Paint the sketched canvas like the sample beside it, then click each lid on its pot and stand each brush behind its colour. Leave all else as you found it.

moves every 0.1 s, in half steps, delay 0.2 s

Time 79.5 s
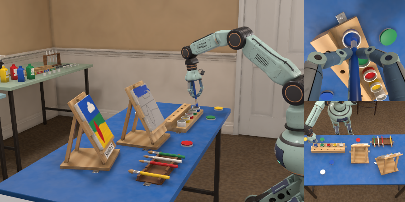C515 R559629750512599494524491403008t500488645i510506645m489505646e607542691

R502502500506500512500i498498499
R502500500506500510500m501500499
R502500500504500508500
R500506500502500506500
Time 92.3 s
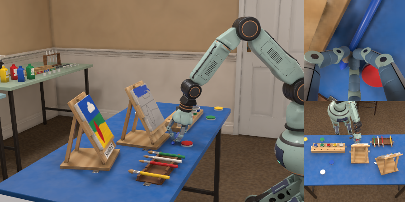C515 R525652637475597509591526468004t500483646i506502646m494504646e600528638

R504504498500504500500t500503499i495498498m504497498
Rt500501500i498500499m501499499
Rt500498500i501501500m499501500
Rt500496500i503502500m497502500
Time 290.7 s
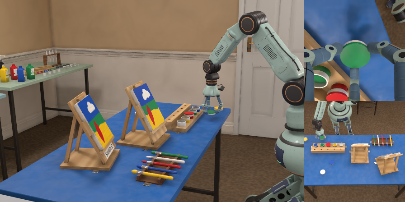C515 R578644727500600500513500401047t500470646i528516646m472517646e617523676

R432462508502496504500
R422478513498500500500
R418494515496502496500
R432506514
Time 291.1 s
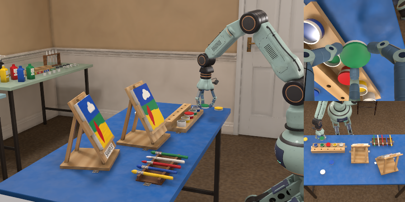C515 R567635728497600503516503401047t500470646i528516646m472516646e617522674

R450506510498502498500
R474504505
hold
hold
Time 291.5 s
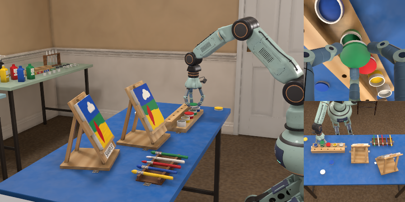C515 R553634731500600500514500401047t500470646i528516646m472516646e609531678

hold
R500514504510500490500
R502530506517500479500
R498532504517500477500
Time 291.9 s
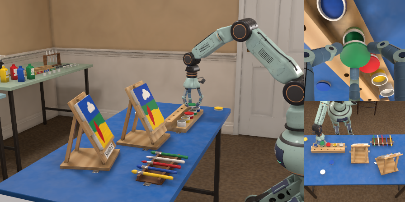C515 R552635731500600500514500401047t500470646i528516646m472516646e608531679

R498524502515500481500
R504514504510500490500
R512506506502500498500
R512506508490500510500
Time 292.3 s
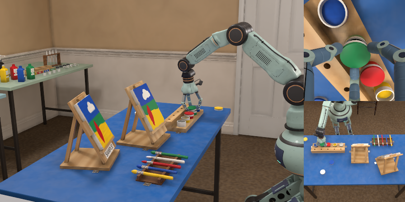C515 R552640732514598512515509402047t500470646i528516646m472516646e602536678

R508506506483500521500
R504506504483500521500t500507498i489495496m510493496
R502504504487500518500t500506498i492496497m508494497
R500502502492500512500t500502499i497499499m503498499
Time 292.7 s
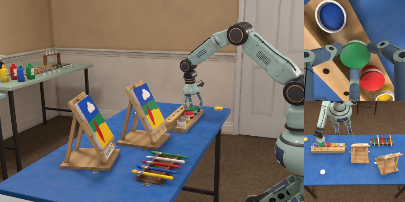C515 R554642733509599507514505401047t500470646i528516646m472517646e604535680

Rt500499500i501500500m500501500
Rt500497500i503501500m498502500
Rt500495500i505502500m496503500
Rt500492500i506503500m494503500
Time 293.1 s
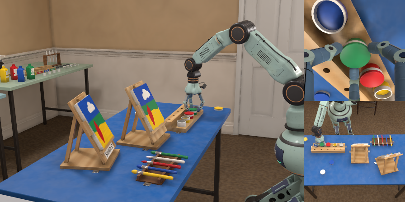C515 R554642734500600500514500401049t500469646i528517646m471517646e607534681

Rt500494500i504502500m497502500
Rt500497500
R500496500
R500480496
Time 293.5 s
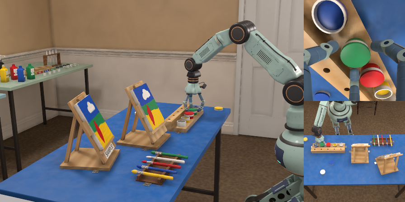C515 R554642734500600500514500401061t500462646i534520646m466520646e607534681

R500464494
R500470496
R500484500i500499500
hold
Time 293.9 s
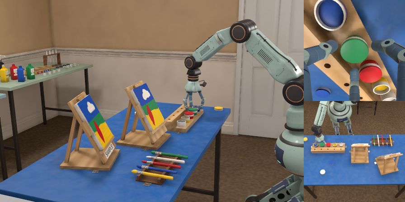C515 R554638733500600500514500401062t500461646i534520646m466520646e608533680

R500498500
Rt500506500i495497500m505497500
R500500500t500512500i490495500m510494500
Rt500512500i490495500m510494500
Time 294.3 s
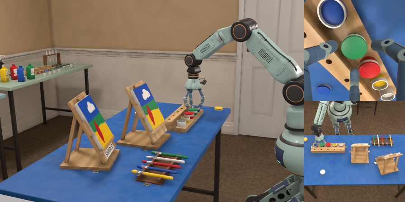C515 R554636733500600500514500401062t500461646i534519646m466520646e608532680

Rt500512500i490494500m510494500
Rt500512500i490494500m510494500
Rt500512500i490494500m510494500
Rt500512500i489494500m510494500
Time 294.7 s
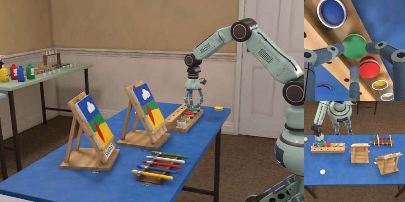C515 R554636733500600500514500401038t500474646i524514647m476514646e608532680

Rt500505500i491495500m509495500
Rt500504500i495497500m505497500
Ri498499499m501499499
Rt500506498i495497497m505497497
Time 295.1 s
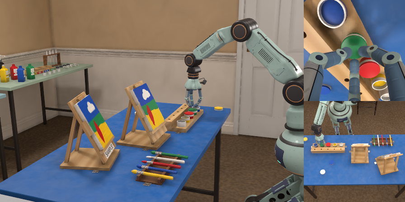C515 R554636733500600500514500401012t500488647i513507647m487508647e608532680

Rt500501500i499500500m501500500
R500502500t500502498i496498498m504497498
Rt500504498i493496497m507496497
R500504500t500498501i500500501m499500501
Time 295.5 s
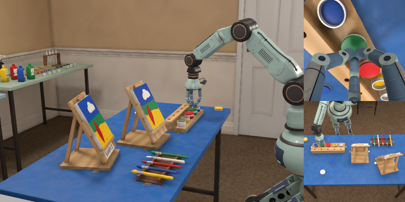C515 R554636733500600500514500401004t500491646i509505646m491505646e608532680

Ri502501502m498501502
R500502500t500498501
R500502500
hold
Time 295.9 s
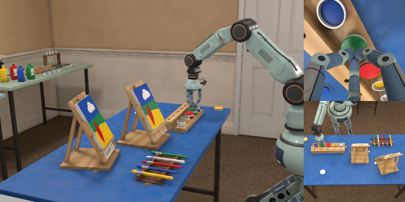C515 R554637733500600500514500401003t500490646i508505646m492505646e608532680

R500502500
R500502500
hold
hold
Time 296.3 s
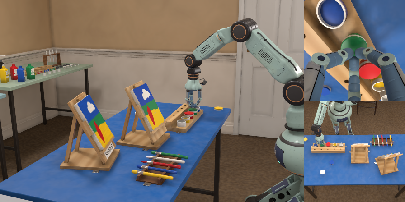C515 R554637733500600500514500401005t500490646i509505647m491505647e608532680

R500512500
R500522500
R500522500
R498516500
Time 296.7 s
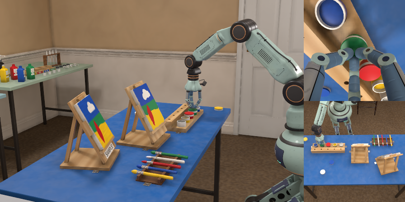C515 R554639733500600500514500401005t500490646i509505647m491505647e608533680

R498524500
R500528500
R500528500
R500528500498500498500t500499501
